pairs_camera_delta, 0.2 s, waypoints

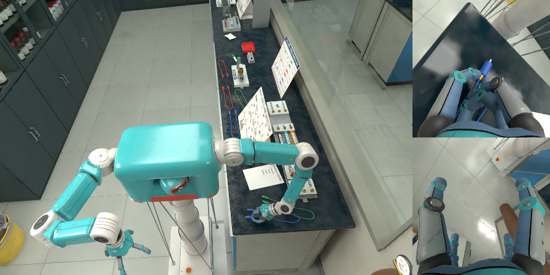R -275 403 931, 8 66 74, 100 -8 -5, 126, tips 0 -73 123, 72 0 123, 0 72 123, -72 0 123. L 254 425 1427, -65 45 61, -75 -48 -45, 0, tips 0 -17 96, 10 0 123, 0 17 69, -7 0 123. Base. Camera 2226, -8 -66 -74

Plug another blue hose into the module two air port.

R: thumb thumb_x=+0 thumb_y=+0 thumb_z=+0 | L: position x=-1 y=-5 z=-6 thumb thumb_x=+0 thumb_y=-6 thumb_z=-11 index index_x=-11 index_y=+0 index_z=-6 middle middle_x=+0 middle_y=+1 middle_z=+10 ring ring_x=+11 ring_y=+0 ring_z=-7 | base forward=+0 left=+0 turn_left=+0.0
